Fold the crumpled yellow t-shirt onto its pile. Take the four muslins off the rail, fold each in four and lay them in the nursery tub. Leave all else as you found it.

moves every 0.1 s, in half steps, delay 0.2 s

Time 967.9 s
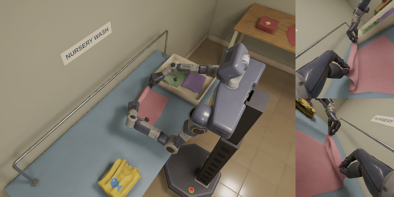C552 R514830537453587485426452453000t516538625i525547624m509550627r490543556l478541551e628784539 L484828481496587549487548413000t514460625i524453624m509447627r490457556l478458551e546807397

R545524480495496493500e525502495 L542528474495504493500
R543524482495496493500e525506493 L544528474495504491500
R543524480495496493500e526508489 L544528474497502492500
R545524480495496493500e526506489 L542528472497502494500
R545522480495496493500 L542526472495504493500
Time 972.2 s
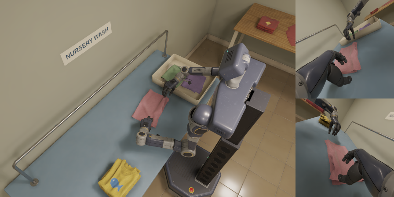C552 R541833519475593474424465446050t515514624i524580625m506580625r490540566l478539559e646780539 L506835448515591538488540409058t515489624i524417626m506417625r490460566l479461559e565810394

R442476454511494493500e424458540 L464478465496494499500
R440486453511492491500 L469488474496494497500
R438496453511492491500 L471496478494492497500
R432500450513492492500 L470498482494492497500
R430502450513492492500e389468497 L472498484494492497500
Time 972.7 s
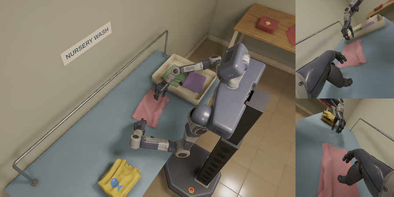C552 R524828507485598484425478437052t515514624i524580625m506580625r490540566l478539559e623769549 L496831439514593535494536407062t515492624i524415626m506415625r490460566l479461559e557809393

R428504450511490491500e387470484 L472500486494492497500
R426504449511490491500 L473500488494490497500
R426506451513492492500 L475498490494490497500
R430508454513492492500 L475498492494492497500
R435508457513490492500 L475498494494492499500
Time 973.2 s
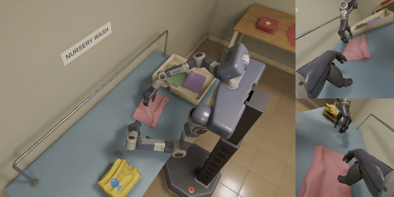C552 R503830494496600495430493429052t515514624i524580625m506580625r490540566l478539559e592762543 L487831436515594531503531405062t515492624i524415626m506415625r490460566l479461559e551808392

R441510458513490492500e412484433 L478498497496492499500
R447510462511492491500e423484431 L480498497496492497500
R456510468509492491500 L480498497494492497500
R463514473 L480498497
R471522478502498500500 L482498500
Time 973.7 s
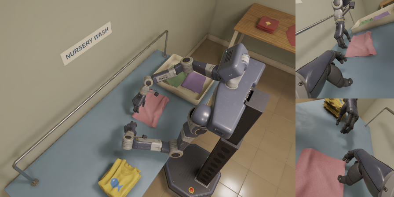C552 R487833483506600506436508423052t515514624i524580625m506580625r490540566l478539559e570759524 L480831434515595527512526404062t515492624i524415626m506415625r490460566l479461559e546807392

R476530483502500502500 L484498502
R482530485 L486496502
R491518491 L494498501
hold
hold
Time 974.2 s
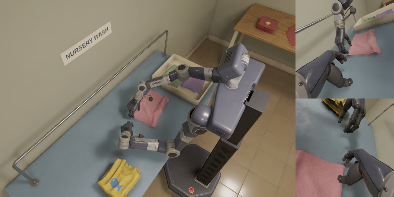C552 R481840478506600507437509423052t515514624i524580625m506580625r490540566l478539559e564762511 L476831434515595527512525404062t515492624i524415626m506415625r490460566l479461559e542805391

hold
hold
L502498500
R504498501 L502498502
R506498503
hold
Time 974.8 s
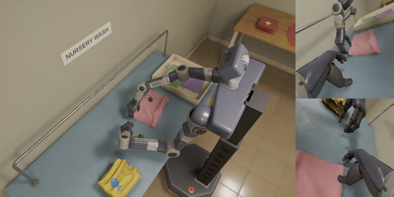C552 R480840478505600507437509423052t515514624i524580625m506580625r490540566l478539559e564762511 L476831434515595527512525404062t515492624i524415626m506415625r490460566l479461559e542805391

hold
hold
R502516500
R502532502
R504538503
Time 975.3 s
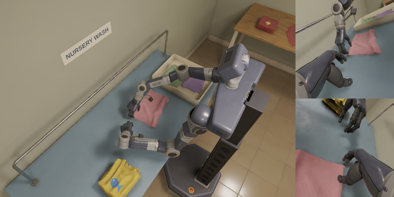C552 R481842479505600507437509423052t515514624i524580625m506580625r490540566l478539559e564763511 L476831434515595527512525404062t515492624i524415626m506415625r490460566l479461559e542805391

R502534502
R504520501
R504504501
hold
hold
